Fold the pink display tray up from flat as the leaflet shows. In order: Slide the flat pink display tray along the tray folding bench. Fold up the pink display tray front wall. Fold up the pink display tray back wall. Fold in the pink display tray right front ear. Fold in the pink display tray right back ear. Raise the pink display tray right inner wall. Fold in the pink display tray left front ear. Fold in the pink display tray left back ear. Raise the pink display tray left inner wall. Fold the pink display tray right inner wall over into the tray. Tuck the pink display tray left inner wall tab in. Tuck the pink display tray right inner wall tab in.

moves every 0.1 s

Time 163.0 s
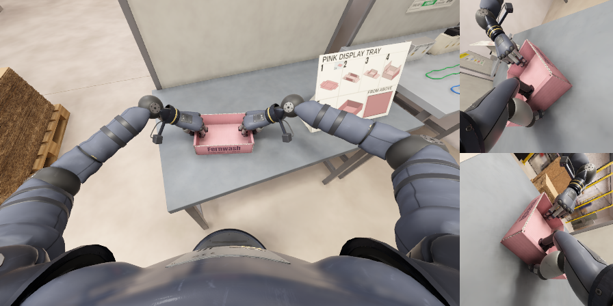C557 R518631361489595529401491495010t514531625i523555623m506556622r490543553l478542550e604577298 L465631359506596528400506500008t514468624i522444623m506445623r490456555l478458551e391591287

R505505499496500502500t500501499i500502500m500502500 L497503502498500497500t500500499i500498500m500498500
R505496500497501498500t501498499i500504500m500504500 L496494502498501497500t500504500i500495501m500495501
R504481500498501497500t501491499i501511501m500510501r500500503l501498502 L497480502498500499500t500510500i501489502m500489502r500502504l500501501
R502466500500501498500t501496500i501506502m500506502r500498506l500499502 L499466501499499501500t500506501r500503507l501502505
R500457499500500501500t500493500i501510501m500510502r500498508l501498505 L500457499500500499500t500507500i501490501m500490501r500501504l501502504
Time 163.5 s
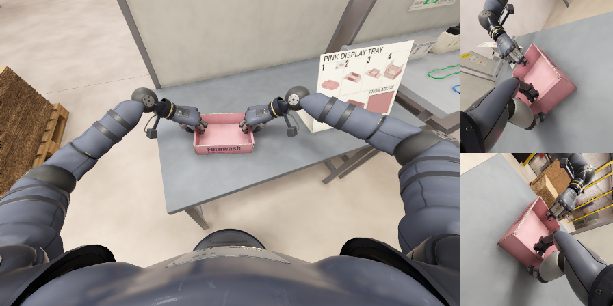C557 R520623359491596526400492496024t515525624i523564624m506564623r490543557l478541552e606572297 L464623358507596526400508500025t514475624i523435625m506435625r490458559l478459552e390588287

R502455499499500505500t500497500i500506501m500506502r500499504l500499503 L498455498500500494500t501502500i501496501m500495501r500502504l501501506
R508457495497503509500t500495500i500508500m500508501r500500502l501498504e515486491 L493457494498497491500t501505500i500494501m500494501r500502503e486486494
R514462489495507510500m500504500r500500502l501499503e522486483 L487462488496493489500t500503500i500497500r500502503l500500504
R518470483494510510500t500496500i500505500m500504500 L483469482495490490500t500504500i500496500m500496500r500500502
R520477480494512509500t500497500m500503500r500500502l500500502 L481478479494488491500
